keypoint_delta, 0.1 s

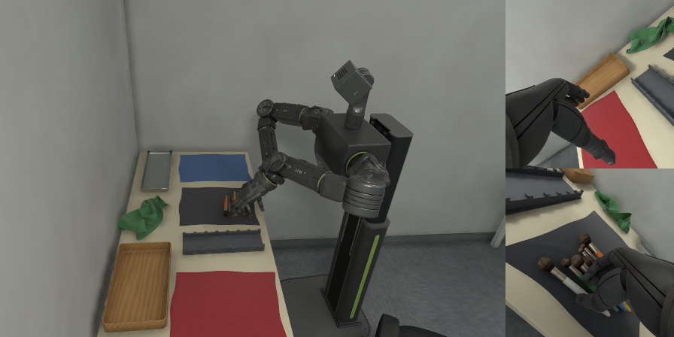R 57 1037 1393, 1 100 -3, -97 0 -23, 21, tips 12 22 105, 18 56 105, 4 56 105, -10 56 102, -23 58 92. L 42 780 1004, 0 100 0, 98 0 22, 81, tips 13 10 103, 18 -89 104, 3 -90 105, -11 -90 102, -24 -88 86. Base. Camera 1069, 4 52 85, 100 -7 0

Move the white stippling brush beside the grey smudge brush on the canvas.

R499510500496500499505500501t500500500i500499500m500500500r500500500l500500500 L500500500
